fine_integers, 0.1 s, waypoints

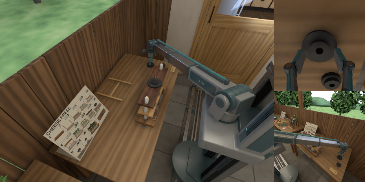R 684 -670 41, 0 0 -100, 0 -100 0, 62. Base. Camera 331 652 1030, 25 -64 -73, -93 -36 -1
68412,-67023,4121,31403,-17,-13,6228,0,0,0

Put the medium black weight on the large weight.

68508,-67081,2729,31389,-181,-67,2229,3,-22,0
